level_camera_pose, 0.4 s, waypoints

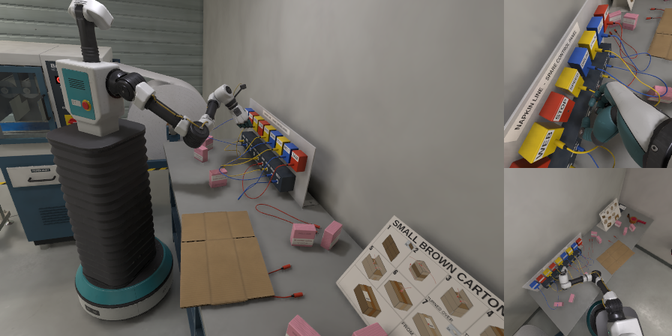R 37 505 1467, 48 67 56, 44 37 -82, 13, tips 17 27 106, 17 67 108, 7 43 74, -10 40 66, -21 39 59. Base. Camera 764, 4 47 88, 100 -9 0
R509626617548567556544537418013t500500500i500500500m500500500r500500500l500500500 B500500500

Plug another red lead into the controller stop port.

R509626617547567557545537419013t500499500i500500499m500500499 B448465485
